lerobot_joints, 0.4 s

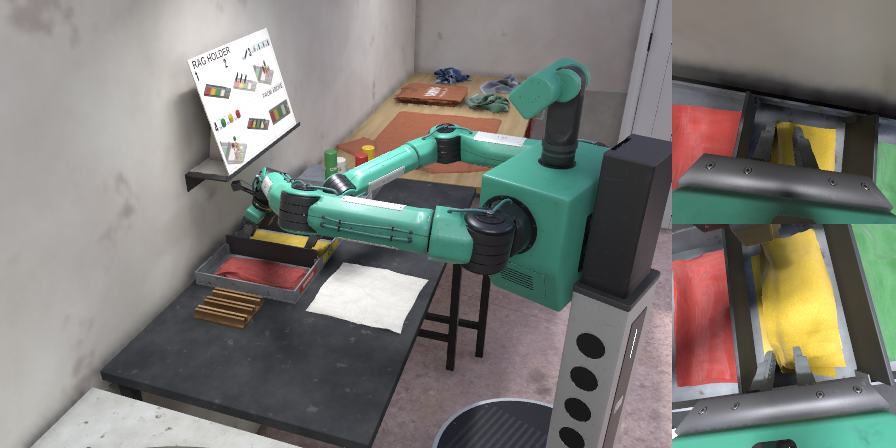R joints 90 -8 -99 71 -111 67 -118, 651 217 46, 42 18 -89, 39 -92 -1, 26. L joints 96 30 -110 65 76 -62 65, 834 297 47, 43 18 -89, 39 -92 0, 26. Torso joints 551. Base. Camera -476 1238 922, 62 -62 -47, -72 -69 -3
{"right_j1.pos": 89.8, "right_j2.pos": -7.7, "right_j3.pos": -98.7, "right_j4.pos": 70.6, "right_j5.pos": -111.3, "right_j6.pos": 66.9, "right_j7.pos": -118.1, "right_grip.pos": 24, "left_j1.pos": 95.6, "left_j2.pos": 29.9, "left_j3.pos": -110.3, "left_j4.pos": 64.5, "left_j5.pos": 76.3, "left_j6.pos": -62.3, "left_j7.pos": 64.8, "left_grip.pos": 24, "t1.pos": 551.1, "forward.pos": 0.0, "left.pos": 0.0, "turn_left.pos": 0.0}

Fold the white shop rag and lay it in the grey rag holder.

{"right_j1.pos": 92.4, "right_j2.pos": -7.1, "right_j3.pos": -97.2, "right_j4.pos": 73.6, "right_j5.pos": -109.8, "right_j6.pos": 69.4, "right_j7.pos": -116.7, "right_grip.pos": 24, "left_j1.pos": 98.5, "left_j2.pos": 32.7, "left_j3.pos": -110.2, "left_j4.pos": 70.9, "left_j5.pos": 73.4, "left_j6.pos": -64.0, "left_j7.pos": 68.4, "left_grip.pos": 24, "t1.pos": 551.1, "forward.pos": -0.1, "left.pos": 0.1, "turn_left.pos": 0.0}
